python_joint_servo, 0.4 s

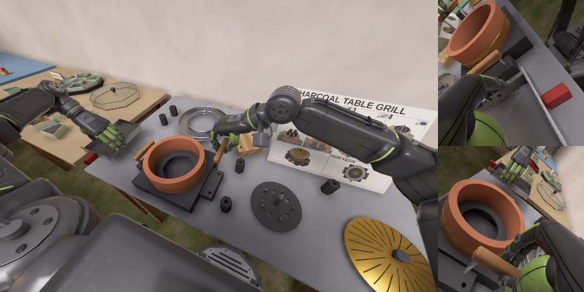R joints 86 14 -79 99 94 -56 -7, 383 144 166, -2 14 -99, 0 99 14, 13, tips 15 32 124, 24 60 125, 6 60 125, -10 43 56, -22 42 51. L joints 80 89 -88 56 126 -102 -120, 289 613 79, 2 0 -100, -4 100 0, 96, tips 14 19 120, 22 -115 120, 4 -112 124, -12 -112 119, -28 -100 104. Torso joints 402. Base. Head 23 48. Camera 95 35 519, 62 26 -75, 39 -92 0
right.servo_j([1.506, 0.238, -1.382, 1.724, 1.633, -0.970, -0.117])
right.gripper.move(0.013)
right.move_thumb(0.015, 0.032, 0.124)
right.move_index(0.024, 0.060, 0.125)
right.move_middle(0.006, 0.060, 0.125)
right.move_ring(-0.010, 0.043, 0.056)
right.move_little(-0.022, 0.042, 0.051)
left.servo_j([1.403, 1.559, -1.531, 0.971, 2.206, -1.787, -2.095])
left.gripper.move(0.096)
left.move_thumb(0.014, 0.019, 0.120)
left.move_index(0.022, -0.115, 0.120)
left.move_middle(0.004, -0.112, 0.124)
left.move_ring(-0.012, -0.112, 0.119)
left.move_little(-0.028, -0.100, 0.104)
torso.move(0.402)
base.move(0.000, 0.000, 0.000)
head.move(0.397, 0.839)

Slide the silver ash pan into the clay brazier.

right.servo_j([1.513, 0.242, -1.384, 1.748, 1.621, -0.966, -0.091])
right.gripper.move(0.000)
right.move_thumb(0.017, 0.050, 0.118)
right.move_index(0.022, 0.051, 0.122)
right.move_middle(0.005, 0.054, 0.123)
right.move_ring(-0.011, 0.043, 0.056)
left.servo_j([1.406, 1.581, -1.529, 0.994, 2.208, -1.785, -2.095])
left.move_thumb(0.012, -0.023, 0.124)
left.move_index(0.020, -0.078, 0.129)
left.move_middle(0.005, -0.092, 0.126)
left.move_ring(-0.012, -0.103, 0.121)
left.move_little(-0.027, -0.101, 0.105)
base.move(-0.035, 0.000, 0.000)
head.move(0.395, 0.839)
